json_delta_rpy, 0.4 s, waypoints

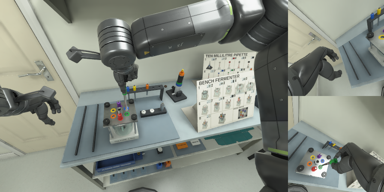R 437 -18 1128, 1 0 -100, 98 -17 1, 5, tips 15 32 124, 16 59 125, 6 45 63, -10 42 56, -22 42 51. L 415 254 1056, 1 0 -100, -100 -8 -1, 40, tips 15 -19 124, 24 -74 126, 6 -74 125, -10 -40 66, -21 -39 59. Base. Head -13 41. Camera 87 -16 1405, 71 -16 -68, -22 -98 1

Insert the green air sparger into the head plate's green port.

{"right": {"position": {"x": -6.2, "y": 2.6, "z": -7.9}, "rotation": {"roll": 0.1, "pitch": 0.4, "yaw": 0.0}, "grip": 0.00, "thumb": {"thumb_x": 1.7, "thumb_y": 13.6, "thumb_z": -4.4}, "index": {"index_x": 2.1, "index_y": -13.1, "index_z": -4.7}, "middle": {"middle_x": -0.1, "middle_y": 0.1, "middle_z": 0.1}, "ring": {"ring_x": -0.1, "ring_y": -0.5, "ring_z": 0.5}, "little": {"little_x": 0.4, "little_y": 0.0, "little_z": -0.2}}, "left": {"position": {"x": 0.4, "y": -0.6, "z": -0.4}, "rotation": {"roll": 0.1, "pitch": 0.0, "yaw": 0.0}, "thumb": {"thumb_x": 0.1, "thumb_y": 0.2, "thumb_z": 0.0}, "index": {"index_x": 0.0, "index_y": -0.1, "index_z": 0.0}, "middle": {"middle_x": 0.0, "middle_y": -0.1, "middle_z": 0.0}, "ring": {"ring_x": -0.1, "ring_y": -0.4, "ring_z": -0.4}, "little": {"little_x": 0.3, "little_y": -0.1, "little_z": -0.1}}, "head": {"pan": 0.1, "tilt": 0.0}}
